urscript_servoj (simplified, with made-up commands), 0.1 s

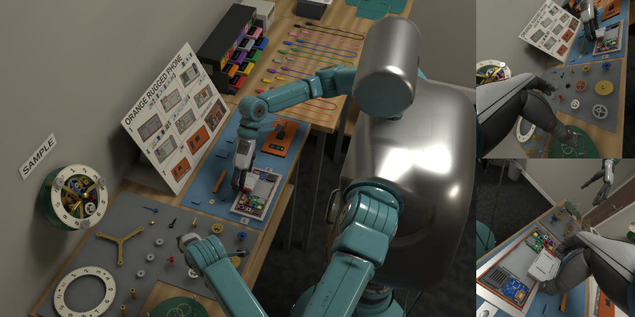R joints 52 35 -61 98 77 -65 -40, 436 -81 48, 1 -1 -100, 3 100 -1, 62, tips 15 7 125, 21 84 126, 4 84 125. L joints 22 73 -20 123 76 -59 -3, 422 302 150, 0 0 -100, -77 64 0, 96, tips 15 12 123, 21 -106 124, 4 -106 125. Torso joints 317. Base. Camera 88 891 1253, 24 -64 -73, -94 -34 -1
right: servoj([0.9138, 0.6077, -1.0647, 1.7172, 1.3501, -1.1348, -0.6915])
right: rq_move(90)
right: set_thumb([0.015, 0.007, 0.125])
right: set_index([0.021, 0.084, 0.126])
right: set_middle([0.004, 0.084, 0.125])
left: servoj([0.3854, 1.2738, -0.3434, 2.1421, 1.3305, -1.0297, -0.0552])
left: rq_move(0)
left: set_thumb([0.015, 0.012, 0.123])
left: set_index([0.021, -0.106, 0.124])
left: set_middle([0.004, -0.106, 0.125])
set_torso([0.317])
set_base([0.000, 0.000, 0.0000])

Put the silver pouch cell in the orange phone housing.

right: servoj([0.8651, 0.6684, -1.0671, 1.8425, 1.3187, -1.1200, -0.6286])
right: rq_move(129)
right: set_thumb([0.015, 0.015, 0.124])
right: set_index([0.021, 0.080, 0.125])
right: set_middle([0.004, 0.079, 0.125])
left: servoj([0.3865, 1.2729, -0.3443, 2.1423, 1.3288, -1.0313, -0.0544])
